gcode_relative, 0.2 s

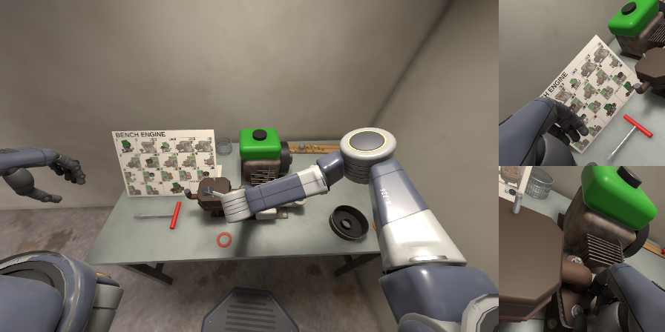R 426 49 108, 1 6 -100, 96 -28 -1, 1, tips 18 36 106, 18 59 109, 7 44 69, -10 40 61, -21 39 56. L 296 436 362, 0 -1 -100, -99 17 0, 35, tips 15 -22 124, 21 -72 126, 4 -72 125, -13 -73 121, -28 -74 110. Base. Head 5 47. Camera 112 7 671, 68 5 -73, 8 -100 0

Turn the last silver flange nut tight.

T1 G91 G1 X0.0 Y0.0 Z0.0 A0.2 B0.0 C-5.0 S0.0
T1 M100 (middle) 0.0 0.1 -1.8
T1 M100 (ring) 0.1 -0.1 -2.5
T1 M100 (little) -0.1 0.6 -1.1
